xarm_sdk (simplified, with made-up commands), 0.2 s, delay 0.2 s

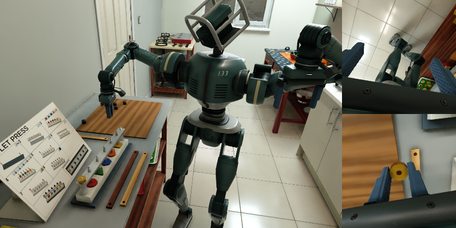R 253 -481 137, 0 1 -100, 93 37 1, 28. L 336 351 424, 0 0 -100, 50 -86 0, 110. Base. Camera 1129 290 740, -80 -38 -47, -44 90 3
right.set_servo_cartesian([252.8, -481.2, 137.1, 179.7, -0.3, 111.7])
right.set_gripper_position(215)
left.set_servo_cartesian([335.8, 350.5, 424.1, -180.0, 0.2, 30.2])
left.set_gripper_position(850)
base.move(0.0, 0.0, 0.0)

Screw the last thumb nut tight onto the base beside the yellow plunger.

right.set_servo_cartesian([296.0, -400.4, 153.2, 179.3, -0.5, 125.4])
right.set_gripper_position(0)
left.set_servo_cartesian([335.6, 350.7, 424.2, -180.0, 0.3, 30.2])
base.move(0.2, 0.1, 0.0)
